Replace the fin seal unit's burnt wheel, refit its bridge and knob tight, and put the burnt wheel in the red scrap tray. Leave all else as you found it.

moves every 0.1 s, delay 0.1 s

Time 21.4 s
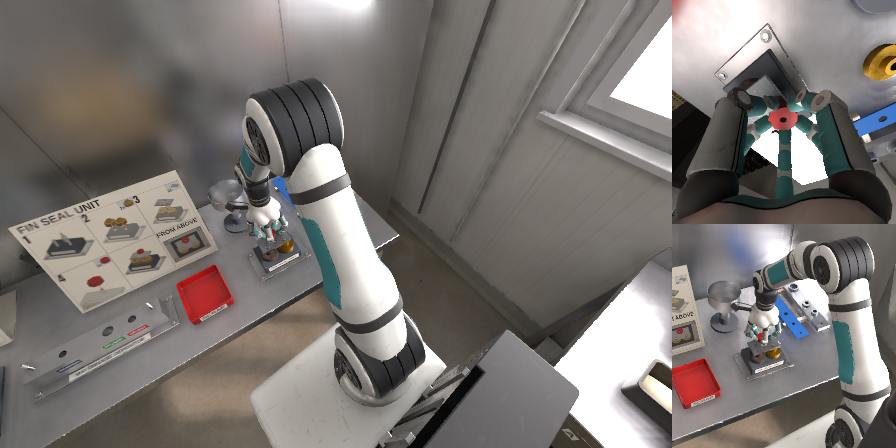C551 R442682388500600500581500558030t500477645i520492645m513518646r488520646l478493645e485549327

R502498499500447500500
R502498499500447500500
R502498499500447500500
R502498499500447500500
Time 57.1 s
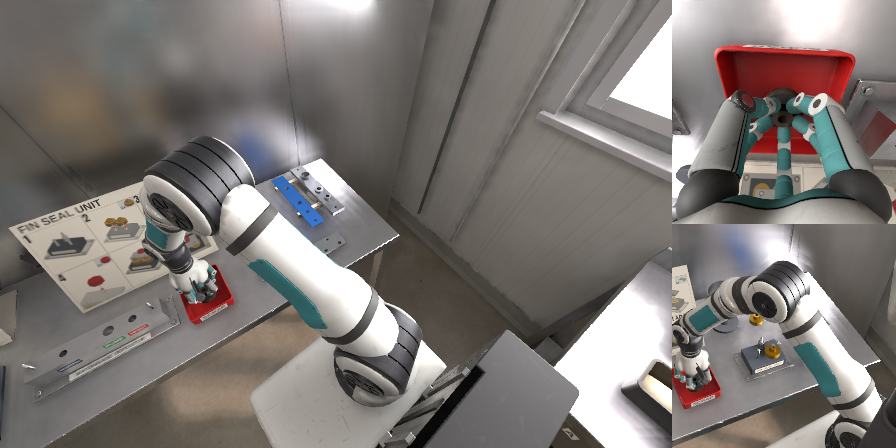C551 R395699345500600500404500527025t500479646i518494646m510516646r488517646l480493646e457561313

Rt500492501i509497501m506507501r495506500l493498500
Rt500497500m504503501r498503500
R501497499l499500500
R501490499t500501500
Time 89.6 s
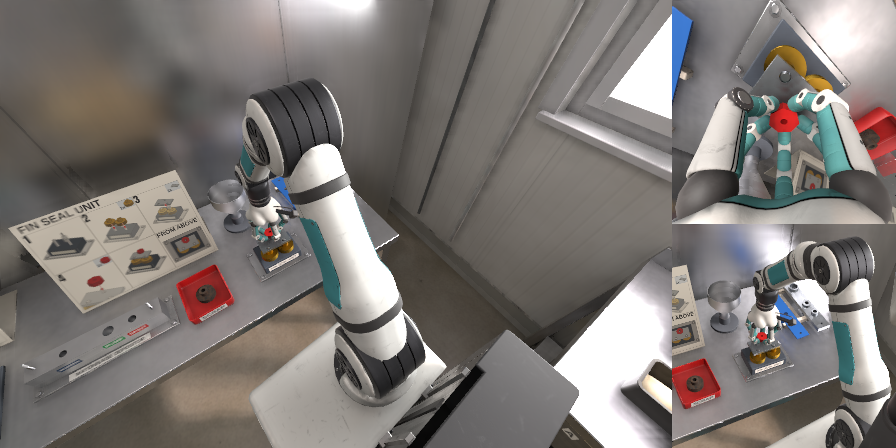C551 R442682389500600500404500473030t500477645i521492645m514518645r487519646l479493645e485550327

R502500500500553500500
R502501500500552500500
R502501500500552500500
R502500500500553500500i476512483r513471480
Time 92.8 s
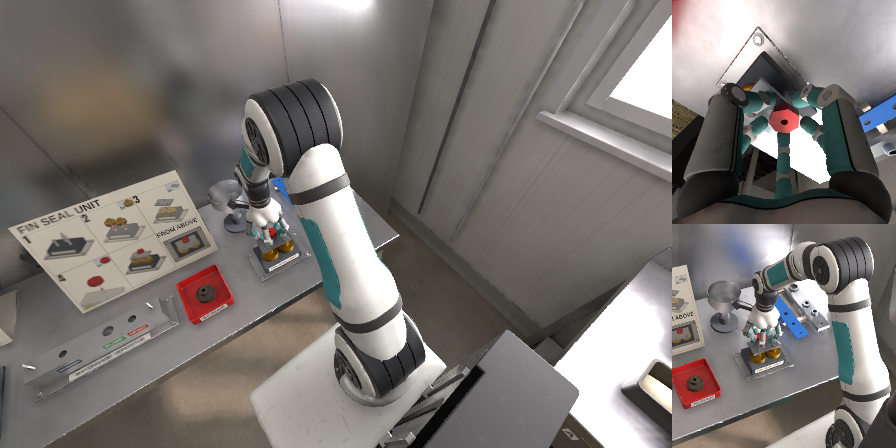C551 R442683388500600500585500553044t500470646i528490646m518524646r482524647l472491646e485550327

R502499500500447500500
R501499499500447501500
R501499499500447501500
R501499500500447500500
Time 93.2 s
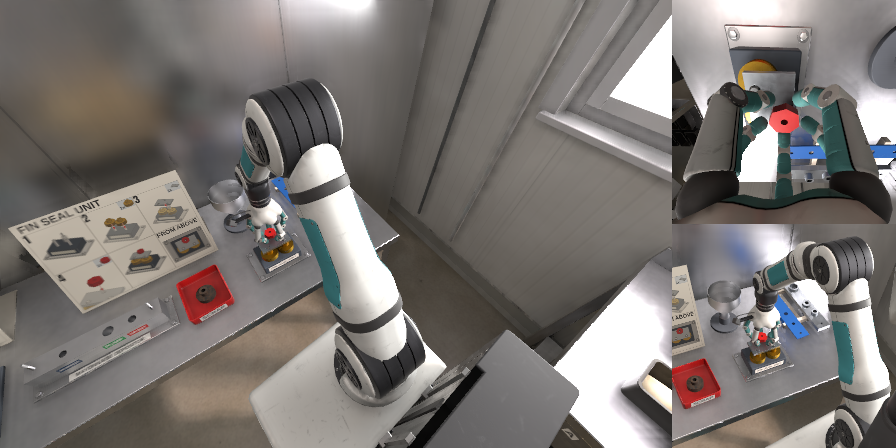C551 R442683388500600500521500598046t500469646i529490646m518525647r482525647l471491646e485550327

R501500500500447500500
R501500500500447500500
R501499499500447500500
R501499499500447500500
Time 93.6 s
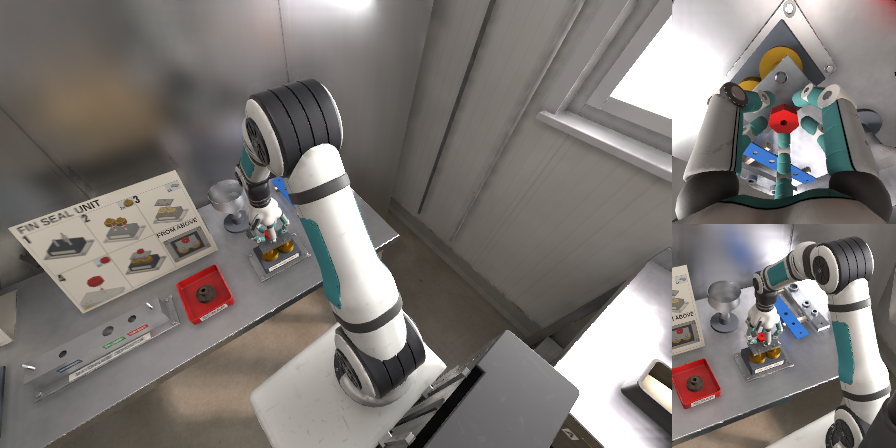C551 R442683388500600500445500584046t500469646i529490646m518525647r482525647l471491646e485550327

R501499499500447500500
R501499500500447500500
R501499500500446500500
R502499500500446500500
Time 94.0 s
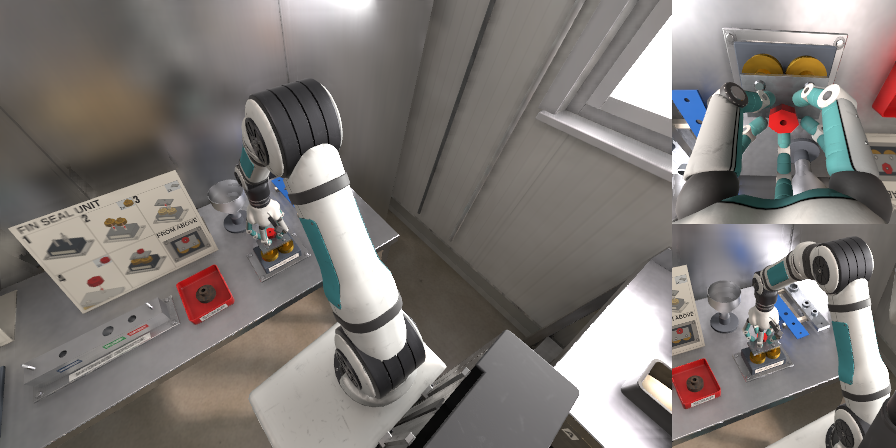C551 R442683388500600500402500520046t500469646i529490646m518525647r482525647l471491646e484550327

R502499500500447501500
R501499499500447501500
R501499499500447500500
R501499500500447500500m499499499r500499500
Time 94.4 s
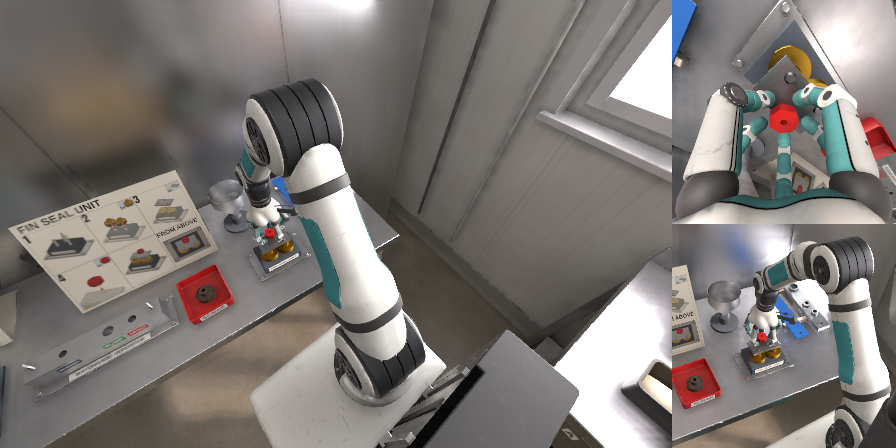C551 R442683388500600500418500443046t500469646i529490646m518525647r482525647l471491646e485550327

R501500500500447500500t500503500i496501500m497496499r502496500l504501500
R501500500500447500500t500504501m497496500r503496500
R501499499500447500500i496502500r503496500l504501500
R501499499500447501500t500504500i496502500m497497500r503496500l504501500
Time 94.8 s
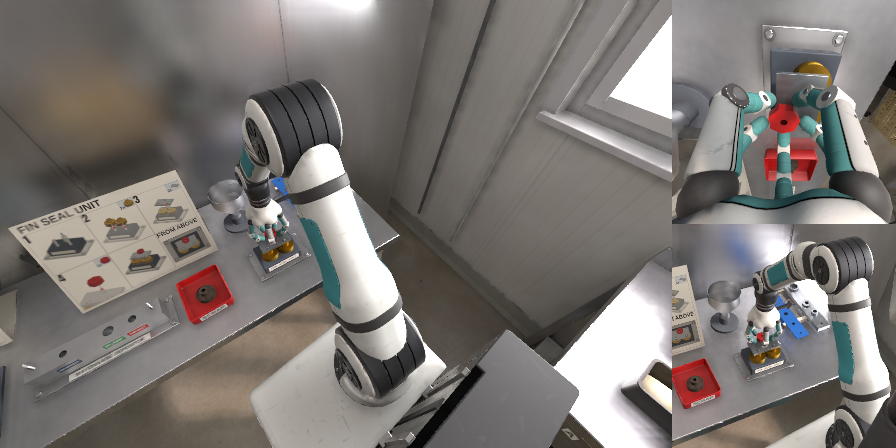C551 R442683388500600500483500402040t500472646i527491647m516522646r483523647l473491646e484550327

R501499499500461501500t500505500i496502500m497496500r503496500l504501500
R502499500500482500500t500501500i495501500m497496500r503496500l504501500
Ri500499500m501499500r503496500l499500500
Rt500507497i491502496m496492496r505493496l508503496
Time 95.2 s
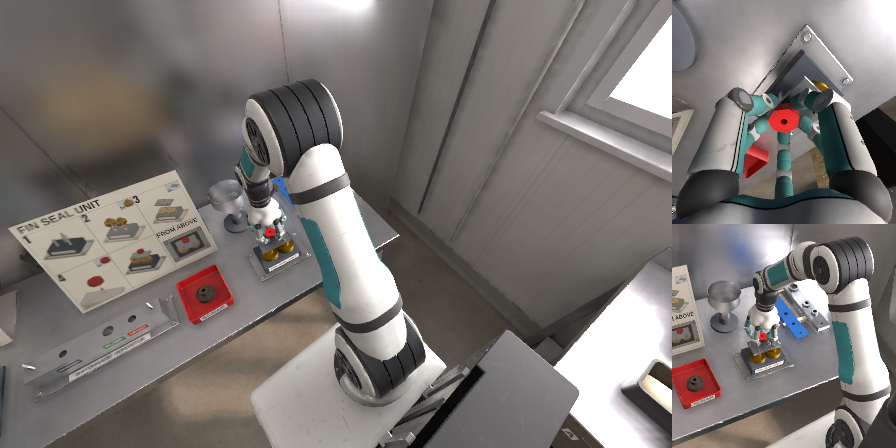C551 R442683388500600500537500407034t500474647i524493647m514521647r486519647l476492647e485550327

Rt500517492i480506489m489482488r512484488l520507489
R501499500500514500500t500524486i470510480m482473479r518475479l530510480
R501499500500535500500t500524486i469509479m482473479r519475479l530511480
R502499500500549500500r517475480l529510481
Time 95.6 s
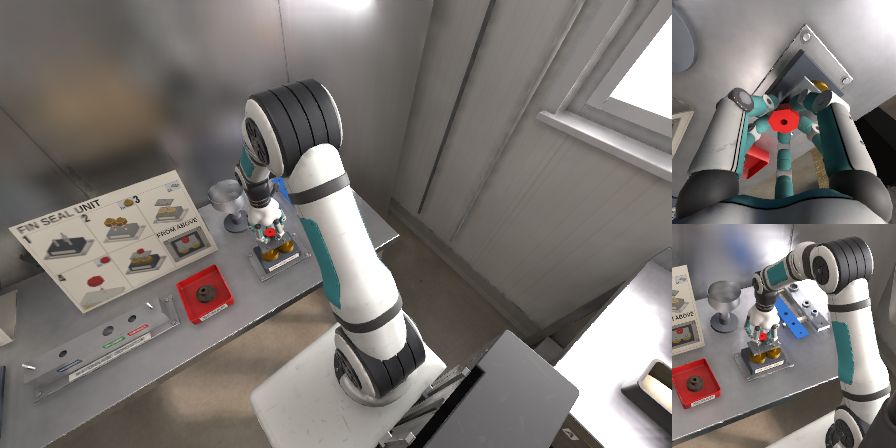C551 R442683388500600500530499405030t500476646i522493646m513519646r488518646l478492646e485550327

R502498500500553500500t500522487l528510481
R502498499500553500500i470509480
R502498499500553500500m483473480
R502498499500553500500
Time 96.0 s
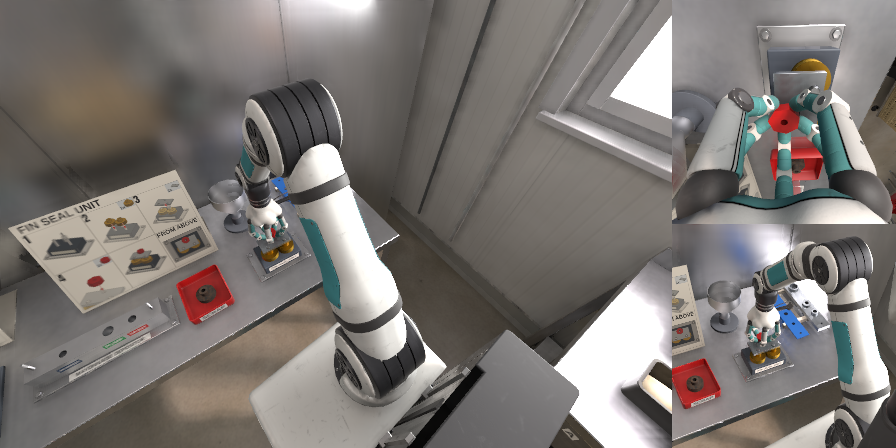C551 R442683388500600500456500410030t500477646i522494646m512519646r488518646l479493645e485550327

R502498499500553500500
R502498499500554500500
R502498499500554500500
R502498499500553499500
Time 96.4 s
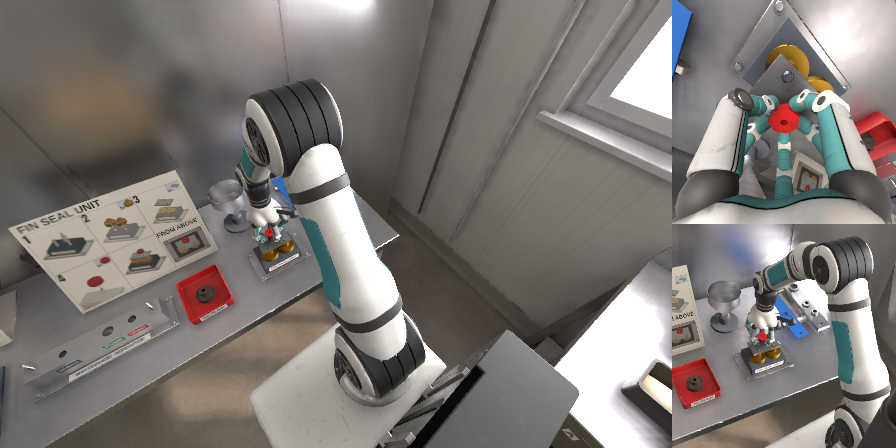C551 R442683388500600500405500468030t500477646i522494646m512520646r488518646l479493645e485550327

R502498499500553499500
R502498498500553500500
R502498498500553500500m484472479r517474479
R501498498500553500500
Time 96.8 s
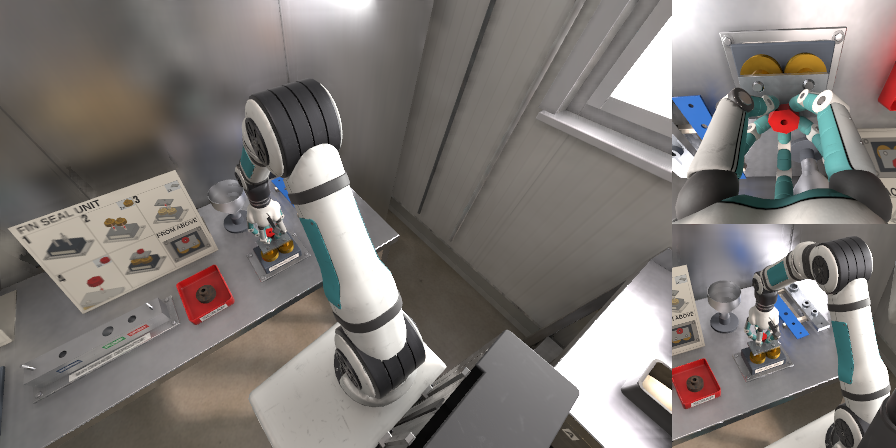C551 R442683388500600500407500536030t500477646i522494646m512520646r488518646l479493645e485550327

R501498498500553500500
R501498498500554500500
R501498498500554500500
R501498498500553500500
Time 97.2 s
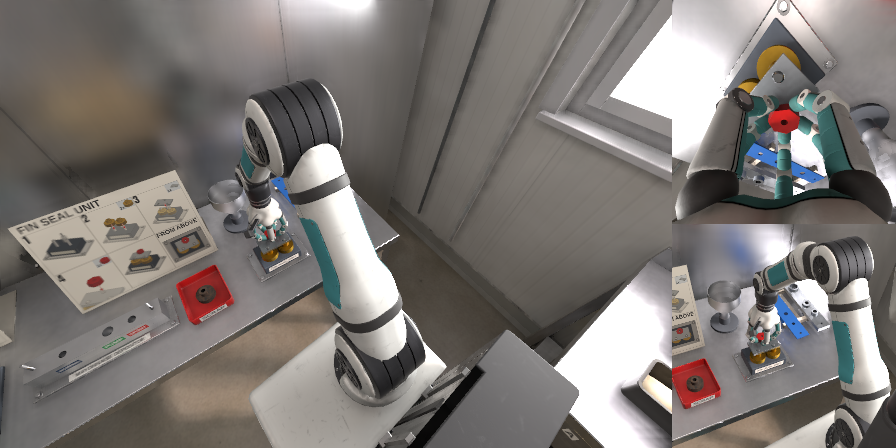C551 R442683388500600500470500595030t500477646i522494646m512519646r488518646l479493645e485550327

R501498499500553500500
R500498499500553500500
R500498499500553500500
R500498499500553500500
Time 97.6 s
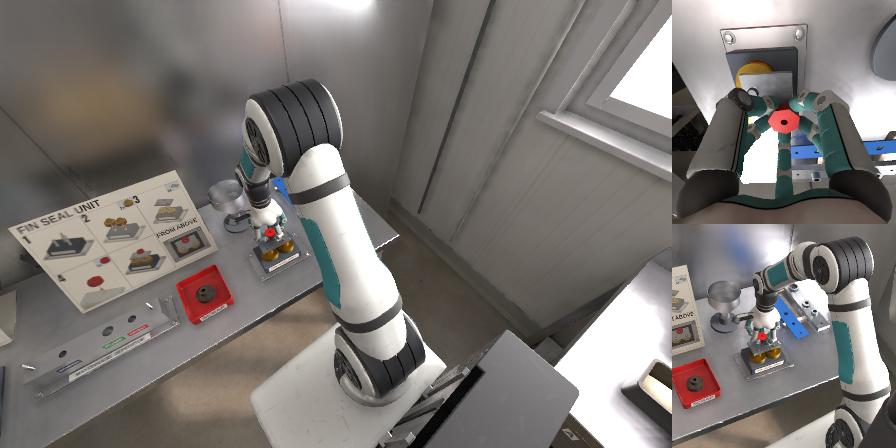C551 R443683388500600500538500592029t500477646i522493646m512519646r488518646l479493645e485550327

R500498499500554500500
R500498499500554500500m485472479r516474479
R500498499500553500500
R500498500500553500500
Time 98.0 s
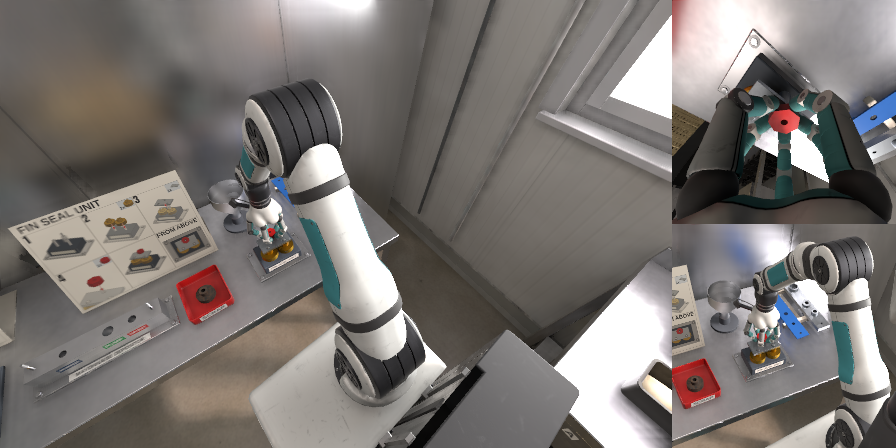C551 R442683388500600500596500528030t500477646i522493646m513519646r488518646l479493645e484550327

R501498500500553500500t500514493i480506489m490482489r510483489l518507490
R501498500500553500500t500502499i496501499m498497499r502497499l503501499
R501499500500547500500t500499500i501500500m500501500r500501500l499500500
R500499500500527500500
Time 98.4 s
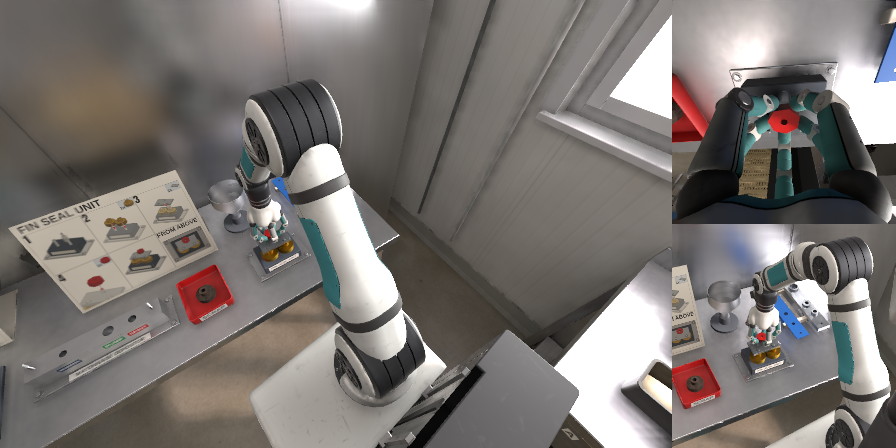C551 R443683388500600500587500452031t500476646i523493646m513520646r488518646l478493646e484550328

Rt500500499i500500499m500500499r500500499l500500499
R501499500500501500500t500499499i500500499m500500499r499500499l500499499
R501499500500494500500t500496499i503499499m502502499r497502499l497498499
R501499500500474501500t500494500i506498500m504504500r495505500l494498500
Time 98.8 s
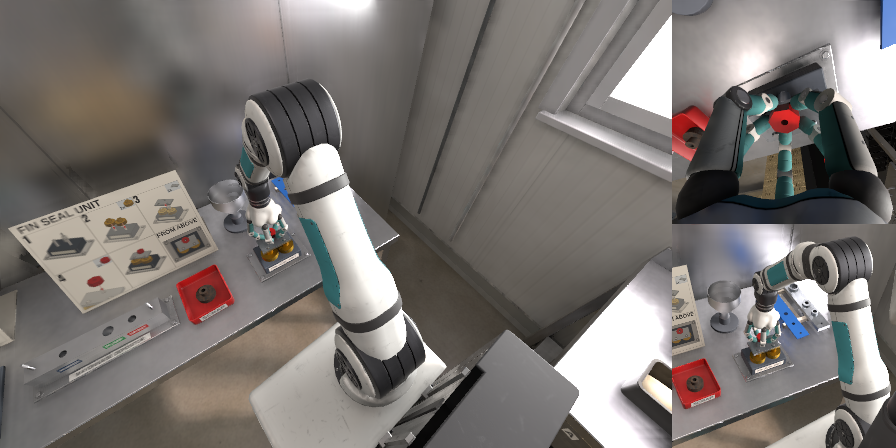C551 R442683388500600499573499432035t500474646i525493646m514522646r487521646l477492646e484550328

R501499500500455501500t500496501i505498501m505504500r495505500
R502499500500448500500r497503501l496499502
R501499499500447500500m501501500
R501499499500447500500
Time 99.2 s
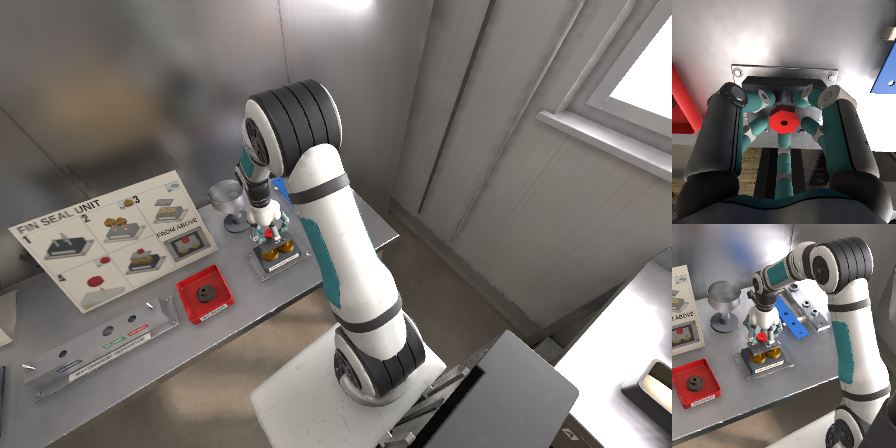C551 R442683388500600500598500481046t500469646i529491647m518526646r482525646l471490646e484550328

R501499499500447501500m499499500
R501499500500447501500
R502499500500447500500
R502499500500446500500
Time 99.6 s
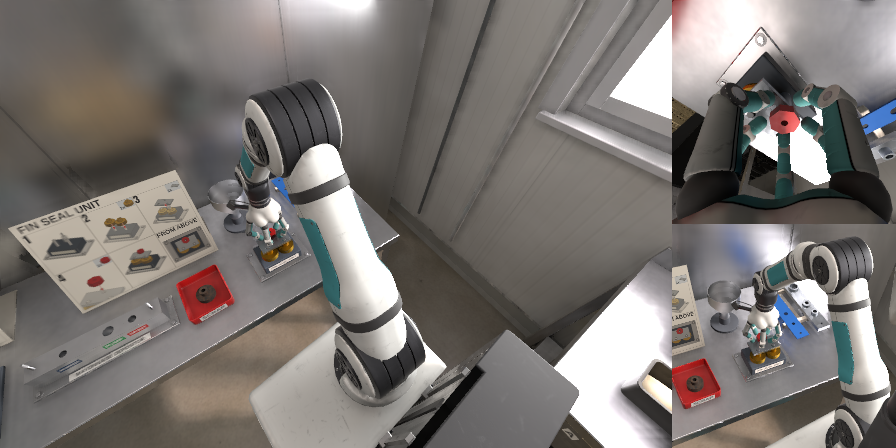C551 R442683388500600500583500556046t500469647i530491647m518525646r482525647l470490647e484550328

R501500499500446500500
R501500500500447500500
R501499500500447500500
R501499500500447501500
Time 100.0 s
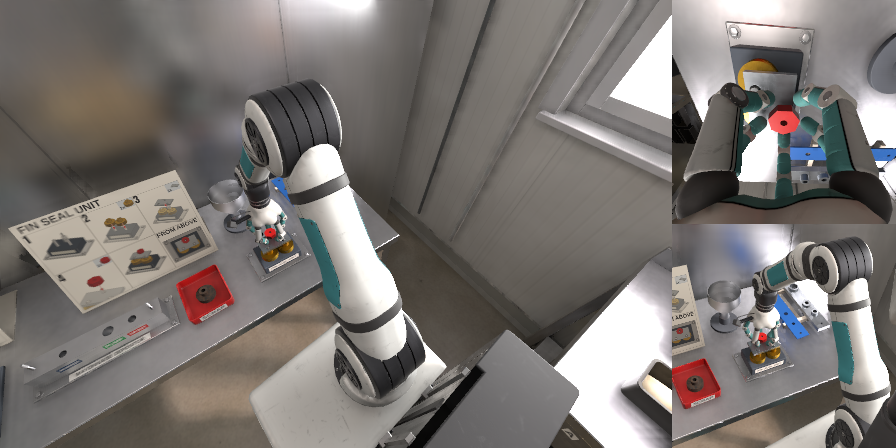C551 R442683388500600500517500599046t500469647i530491647m518525646r482525647l470490647e484550328

R501499499500447501500
R501499499500447500500
R501499500500447500500
R501499500500447500500
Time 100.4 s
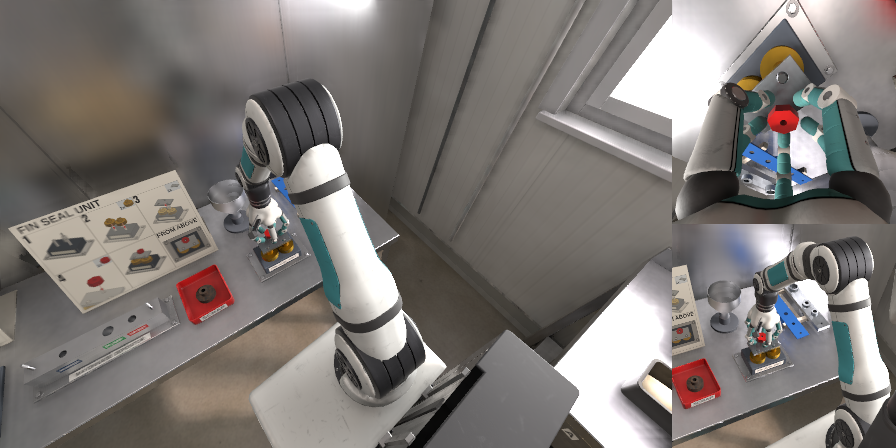C551 R442683388500600500442500581046t500469647i530491647m518525646r482525647l470490647e484550327

R502499500500447500500
R501499499500447500500
R501499499500447500500
R501499500500447500500
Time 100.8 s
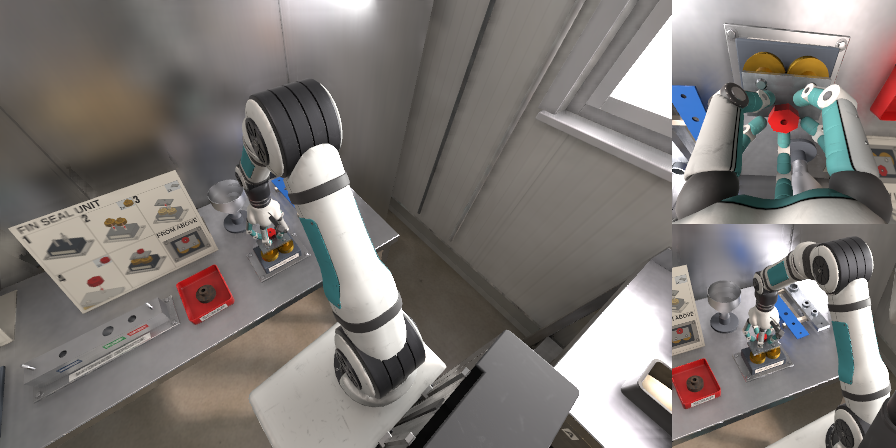C551 R442683388500600500403500525046t500469647i530491647m518525646r482525647l470490647e484550328

R501499500500447500500
R501499500500447500500
R501499499500447500500
R501499499500447501500t500502500i498500500r501498500l503501500
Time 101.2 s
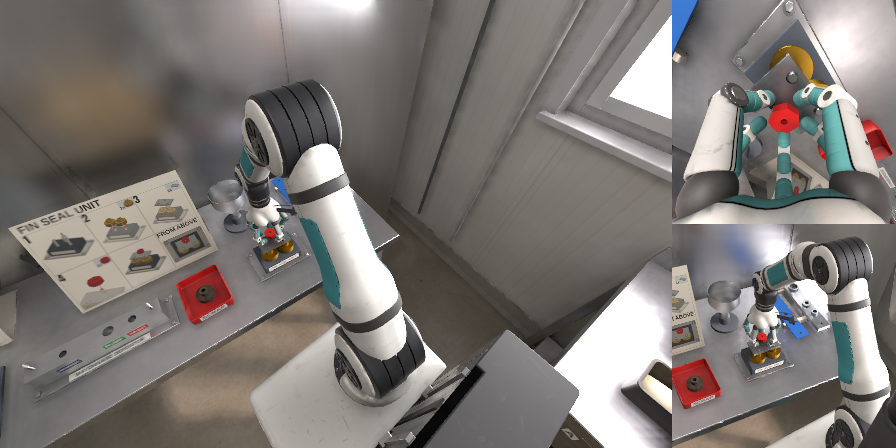C551 R442683388500600500420500440046t500469647i530491647m518525646r482525647l470490647e484550328

R502499499500447501500t500505500i495501500m498497501r503496500l506502500
R502499500500447500500t500505500r503496500
R501499500500447500500t500505500i495502500m498496500r503495500l506502499
R501500500500448500500t500505500i495502500m497495500r503495500l506502500
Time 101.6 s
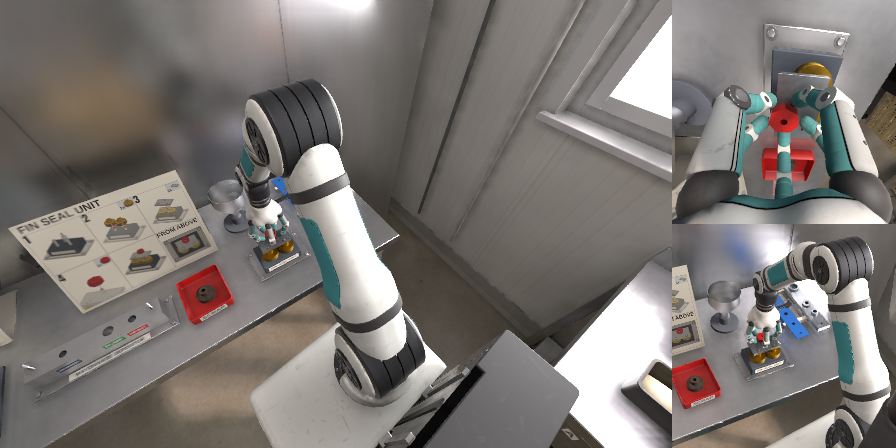C551 R442683388500600500476500403041t500472647i527491647m517524647r483523647l474491647e484550328

R501500499500464500500t500505500i495502500m497495500r503495500l506502500
R501499499t500505500i499500500m496495500r501499500l500501500
R501499499500497501500t500507497i489503495m493492495r507491495l511505494
Rt500515491i477507486m486482487r514482487l522509486
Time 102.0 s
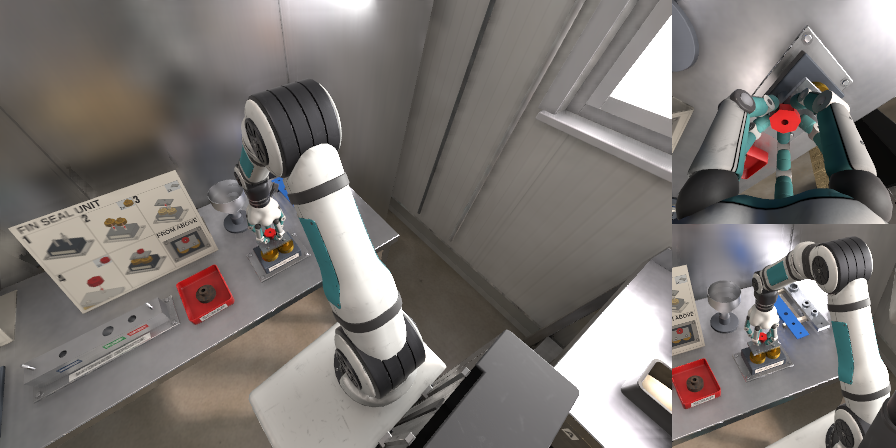C551 R442683388500600500537500407033t500477648i524493648m515520648r485519648l477491648e484550328

Rt500520487i470509481m483476481r518476481l529511481
R501499499500502500500t500516491i476506486m486481486r515481486l523510486
R501499499500518500500
R501499499500539500500
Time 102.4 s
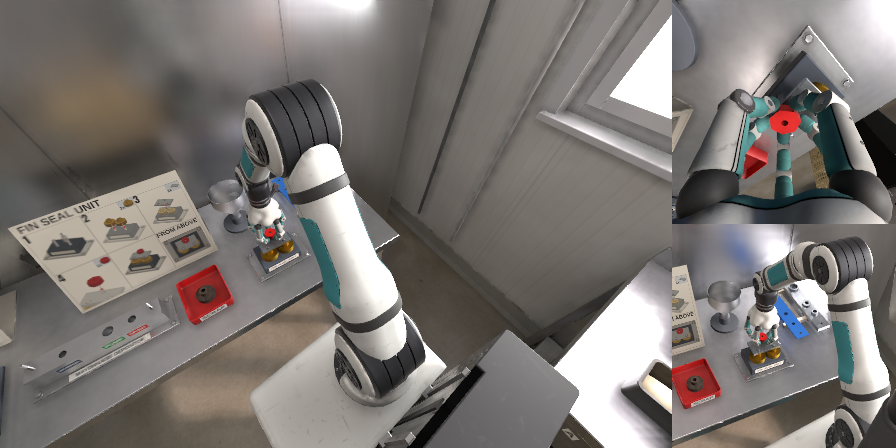C551 R442683388500600500537500407030t500478646i523494646m515519647r486518646l479491646e484550327

R501499499500551500500t500517491i474507485m483480485r515479485l524511485
R501499499500554500500t500519489i472508482m481478482r517477482l527511482
R501499499500554500500t500522487i469509479m479476479r519474479l530512479
R501499499500554500500
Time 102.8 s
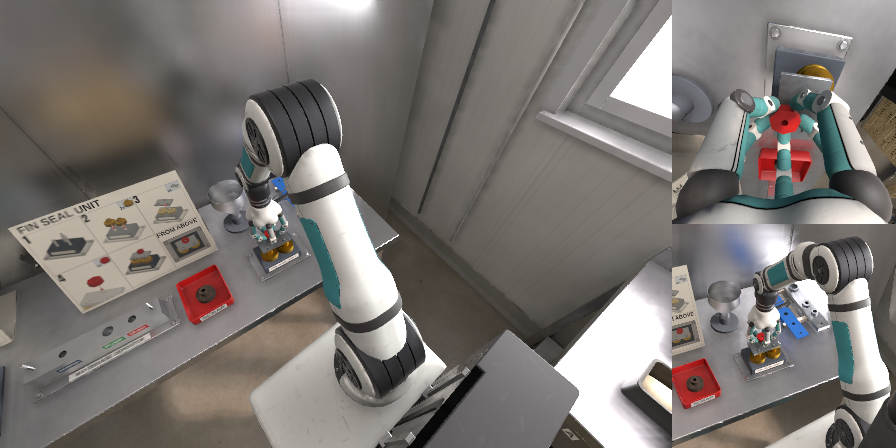C551 R442683388500600500471500404030t500478646i523493646m515519646r487518646l479492646e484550327

R501498499500554500500
R501498499500554500500l530513479
R500498499500554500500
R500498499500553500500
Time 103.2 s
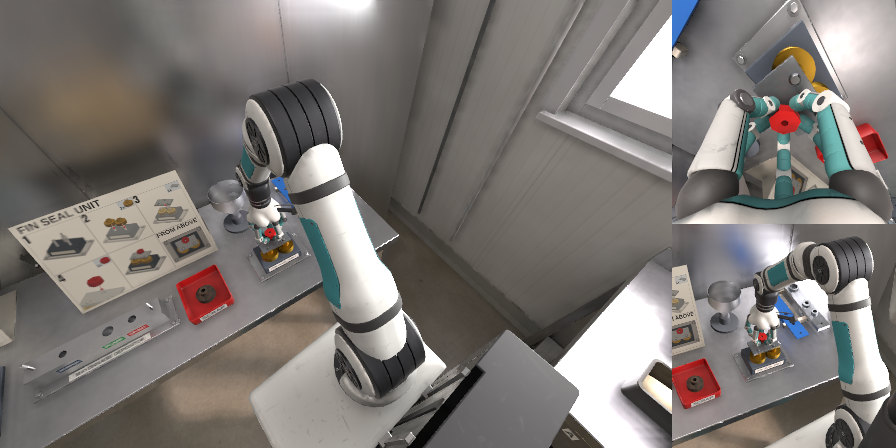C551 R442683388500600500411500454030t500478646i522493646m515519646r487518646l479491646e484550327

R500498499500553500500
R500499499500553500500
R500499499500553500500
R500498499500554500500
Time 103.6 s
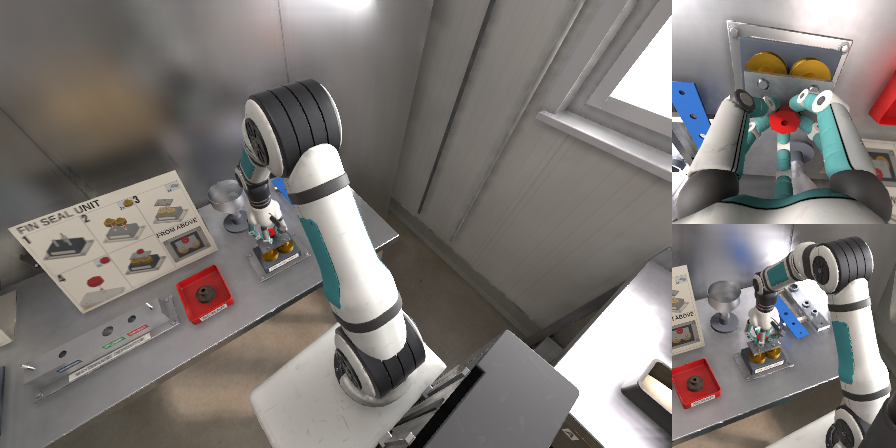C551 R442683388500600500405500530029t500478646i522493646m515519646r486518646l479491646e484550327

R500498500500554500500
R500498500500553501500
R500498500500553501500
R500498500500553500500
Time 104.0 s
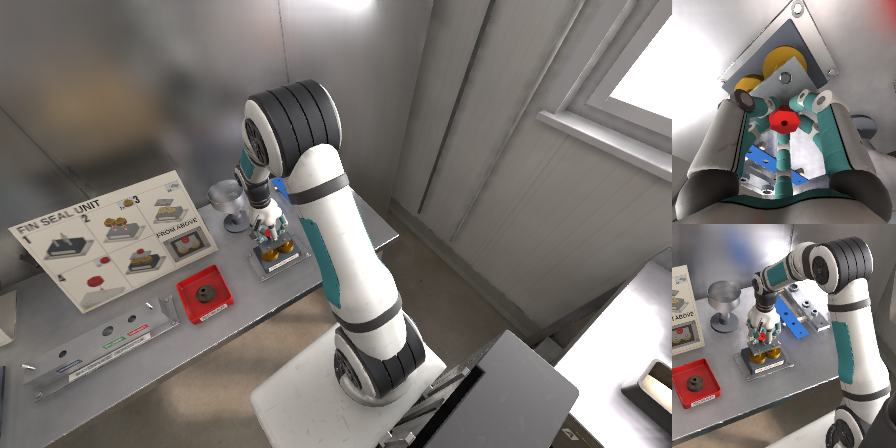C551 R442683388500600500455500589029t500478646i522494646m515519646r486518646l479491646e484550328

R500498500500553500500
R500499500500554500500
R500498500500554500500
R500498500501553500500
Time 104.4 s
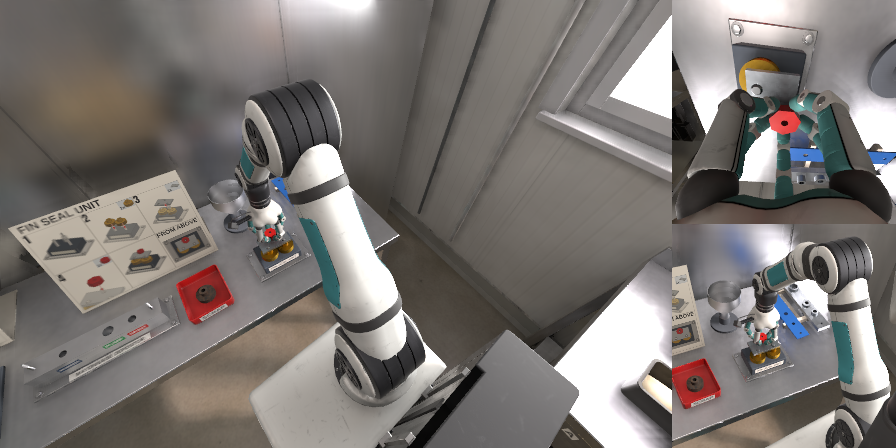C551 R442683388501600499533500595029t500478646i522494646m515519646r486518646l479491646e484550328

R501499500501553500500
R501498500500553501500
R501498500500553501500
R501499500500553500500
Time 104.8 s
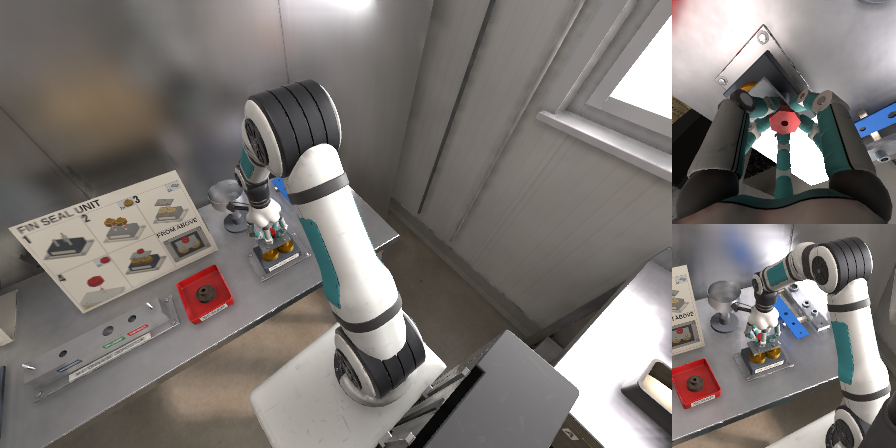C551 R442683388500600499590500543030t500478646i522494646m515519646r486518646l479492646e484550328

R501499500500553500500
R501498500501554500500t500511494i483504491m488487491r510486491l516508491
R501498500501554499500t500499500i499500500m500499500r500499500l501500500
R501499500500543500500i501500500m500501500r500501500l499500500
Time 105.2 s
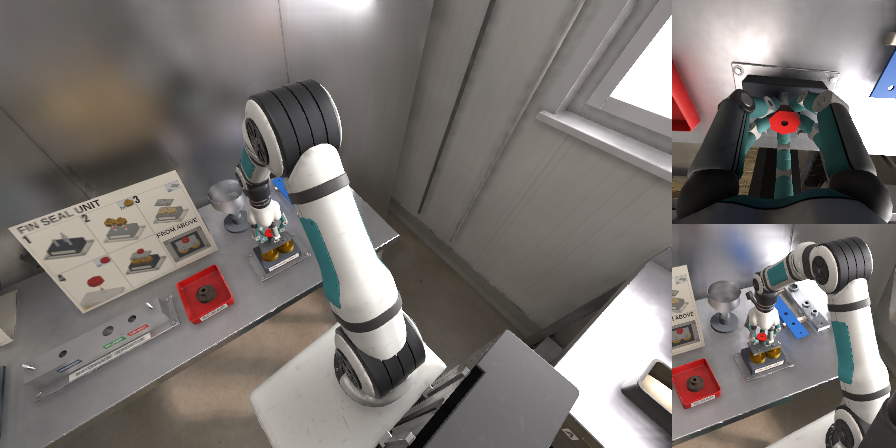C551 R442684388500600499597500475030t500478646i522494646m515519646r486518646l479491646e484550328

R501499500500522500500
Rt500500499i500500499m500500499r500500499l500500499
R501499499500501500500t500499499i500500499m500500499r499500499l500500499
R502499499500490500500t500495499i504499499m502503499r497503499l496498499
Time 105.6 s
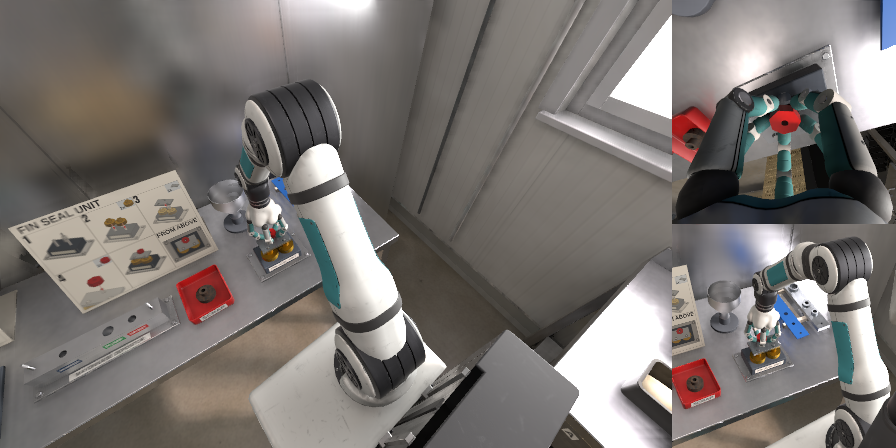C551 R442683388500600500573500432034t500476646i524493647m516521647r485520647l477491647e484550328

R502499499500469500500t500492501i506498500m503506500r495505500l492498500
R501499499500453501500t500494501m502505500r497505500l492499500
R501499500500448501500i503498501m501502501r499503501l496500501
R502499500500447500500i500499500m499500500
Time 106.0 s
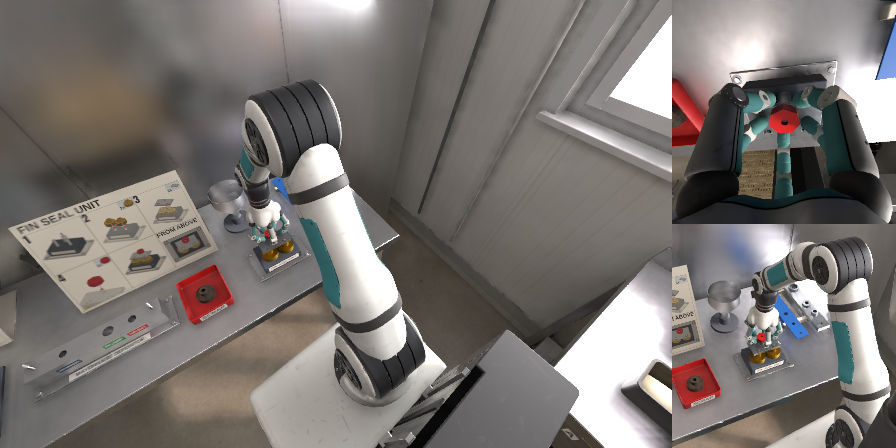C551 R442683388500600500594500466046t500469646i529491646m519525646r482524646l471490646e484550328

R501500500500447500500l501501500
R501500500500447500500
R501499500500447500500
R501499499500446500500
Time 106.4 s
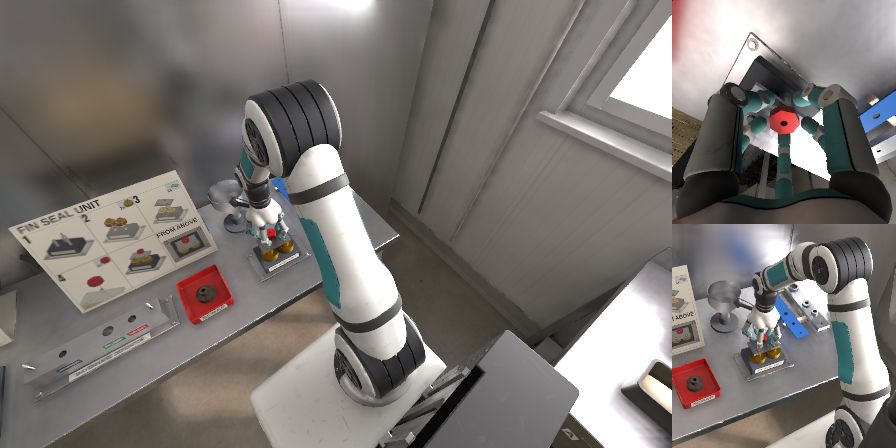C551 R442684388500600500590500543046t500469647i530490646m518525646r482525647l470490647e484550328

R501499499500446500500
R501499500500447500500
R501499500499447501500
R502499500499447500500
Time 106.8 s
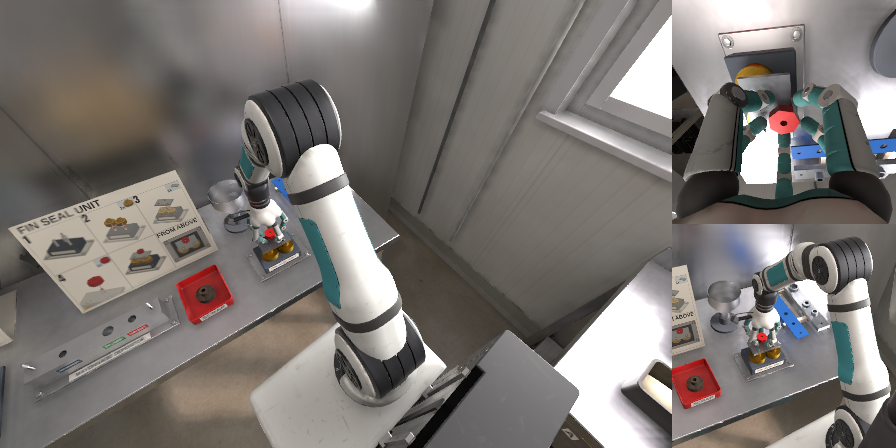C551 R442683388500600500532500595046t500469647i530490646m518525646r482525647l470490647e484550328

R502499500500447500500
R501499499500447500500
R501499499500447501500
R501499500500447501500
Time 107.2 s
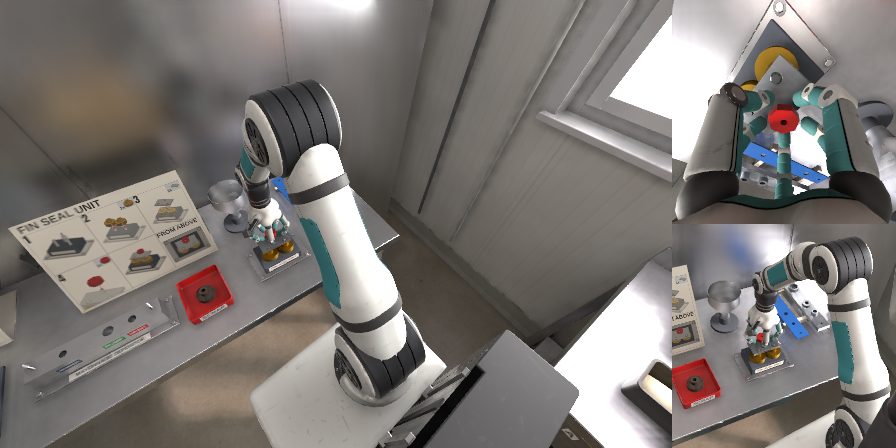C551 R442683388500600500455500589046t500469647i530490646m518525646r482525647l470490647e484550328

R501499500500447500500
R501499500500447500500
R501500499500447500500
R501500499500447500500
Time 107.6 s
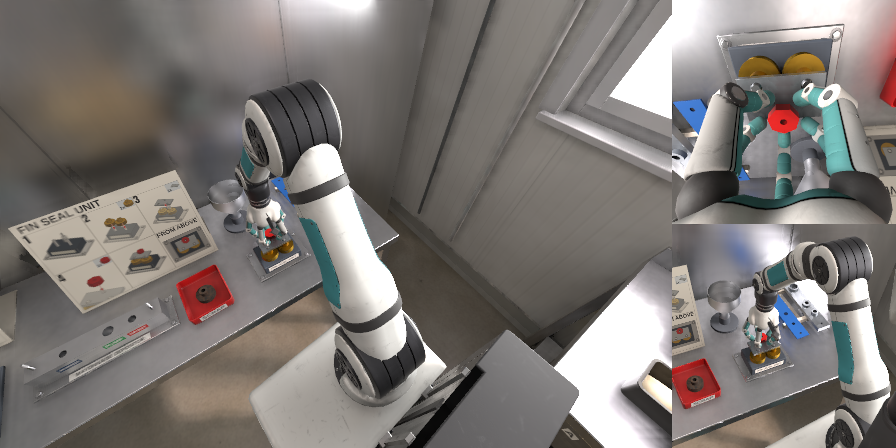C551 R442683388500600500405500531046t500469647i530490646m518525646r482525647l470490647e484550328

R501499499500447500500
R501498500500447500500
R501499500500447501500
R501499500500447501500
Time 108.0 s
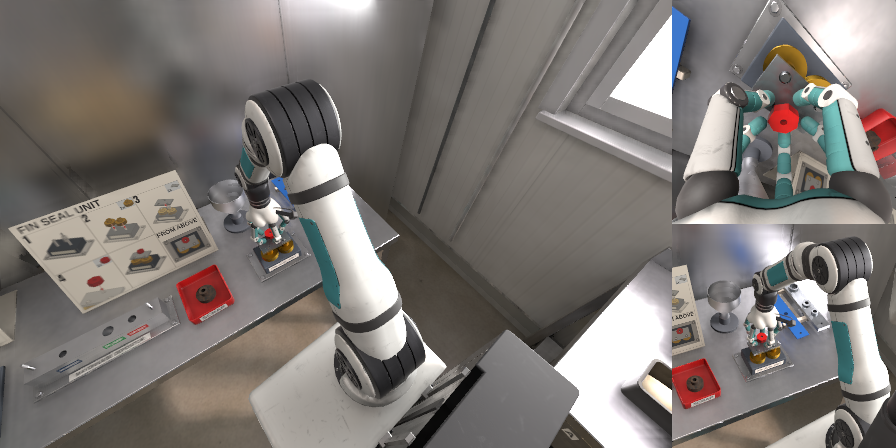C551 R442683388500600500411500454046t500469647i530490646m518525646r482525647l470490647e484550328

R502499499500447500500t500502500i498501500m499498500r502497499l502501500
R502499499500447500500t500505500i496501500m497496500r503495499l505501500
R501499500500447500500r503495500l505501500
R501499500500447501500t500505500i496501500m497496500l505501500
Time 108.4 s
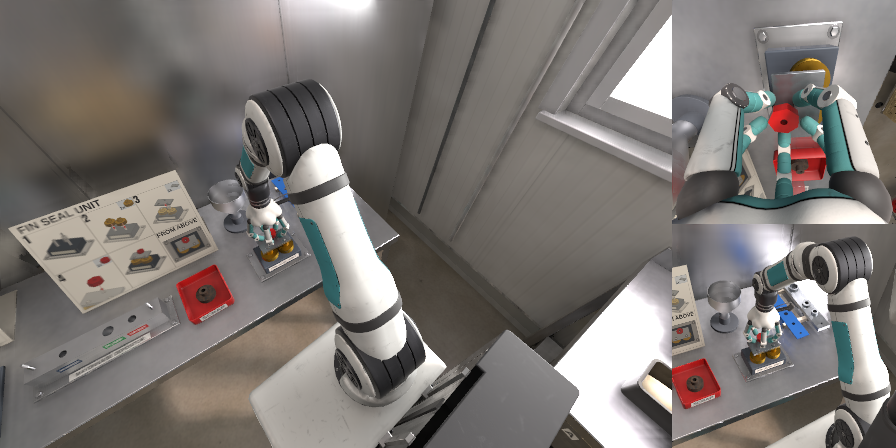C551 R442683388500600499471500404042t500471647i528491646m517524646r483523646l472491647e484550328

R501499499500450501500t500505500i496501500m497496500r503496500l505502500
R501499500500469500500t500505500i496502500m497496500r503496500l505502500
R501499500500489500500t500500499i501500500m497496500r502498500l505502500
Rt500505498i494502497m496494497r505494497l506502497
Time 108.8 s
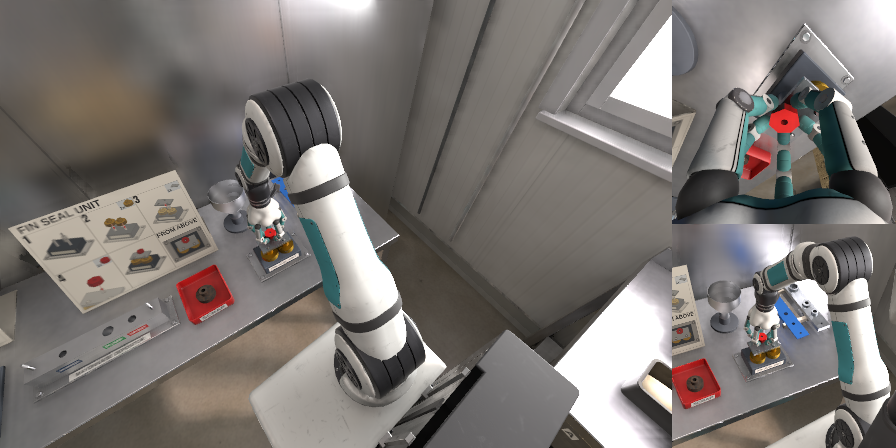C551 R442683388500600499536499407034t500476647i525492647m514520647r485520647l477492647e484550328

Rt500514493i481505490m489484489r512484489l518506489
R501500500501500500500t500522488i471509482m483475481r518476481l528509481
Rt500523486i469510480m481474478r520474478l530510479
R501499500500512500500t500522487i471510481m482474479r520475479l529509480
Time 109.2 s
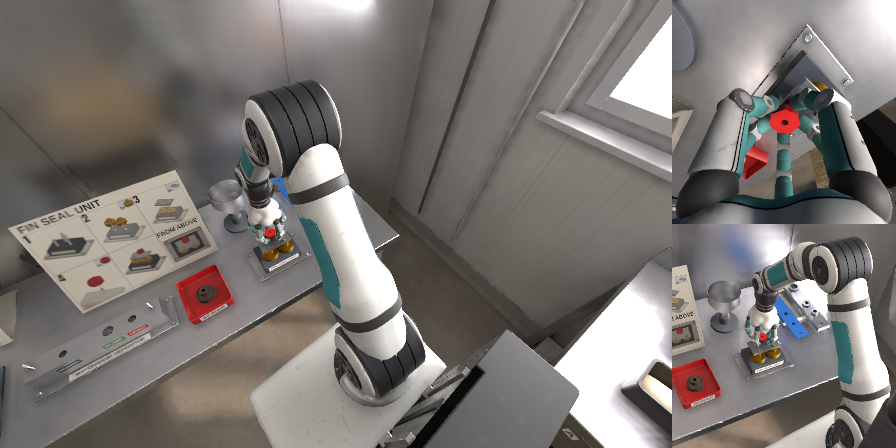C551 R442683388500600500537500407030t500477646i523492646m513519646r486518646l479493646e484550328

R501499500500533500500
R501499499500548500500l529508480
R501499499500552500500
R501499499500553500500
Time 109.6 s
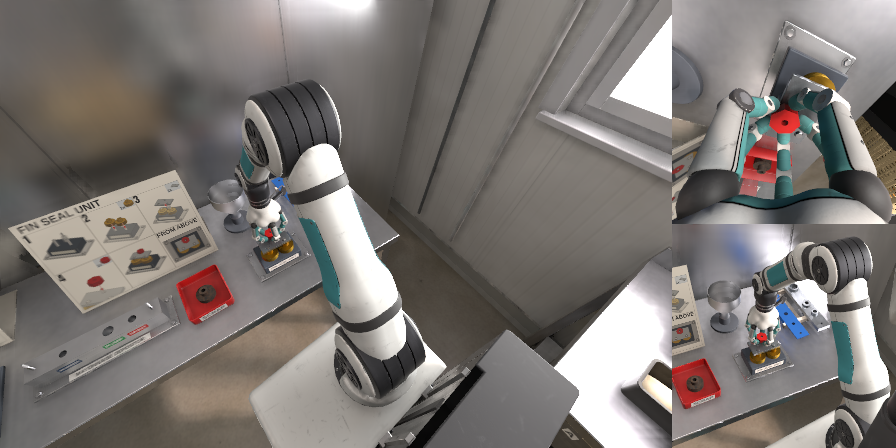C551 R442684388500600500506500400030t500478646i523492646m514519646r486518646l479494646e484550328

R501499499500553500500
R501499499500553500500
R501499499500554500500
R501499499500554500500i472512481m481475479l529507480
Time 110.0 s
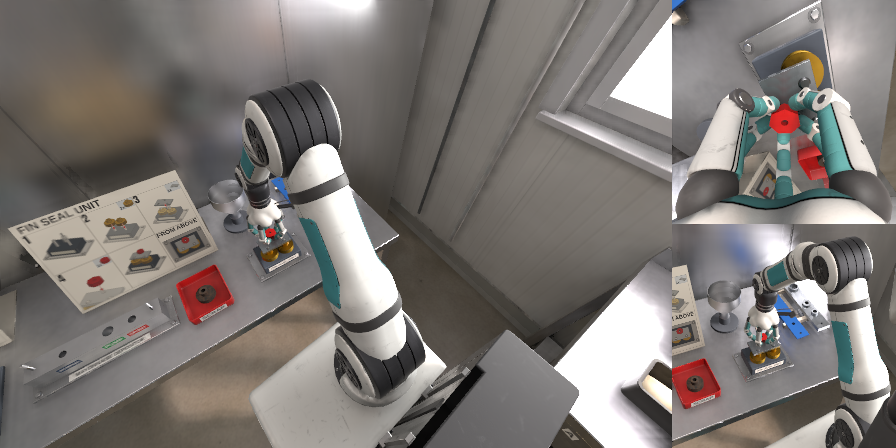C551 R442684388500600500426500432029t500478646i523492646m514518646r486518646l479494646e484550328

R501499499500553500500
R501499499500553500500
R500499499500553500500
R500499499500553500500
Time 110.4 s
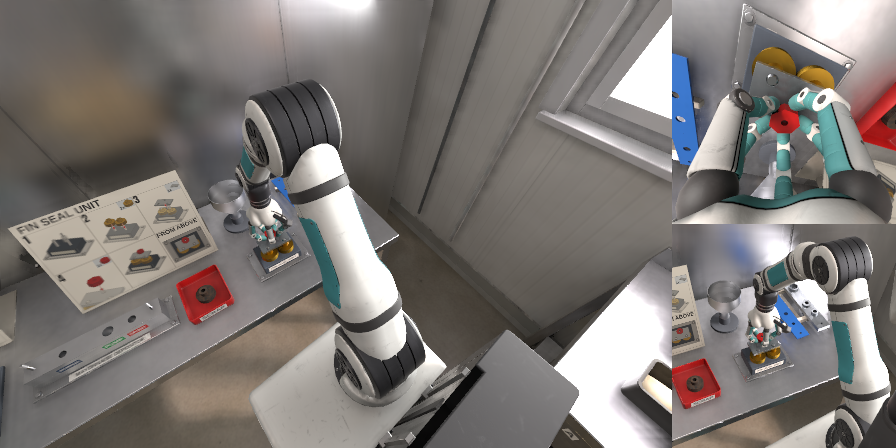C551 R442684388500600500400500505029t500478646i523492646m513519646r486518646l479493646e484550328

R500499499500553500500
R500499499500554500500
R500499499500554500500
R500499499500553500500
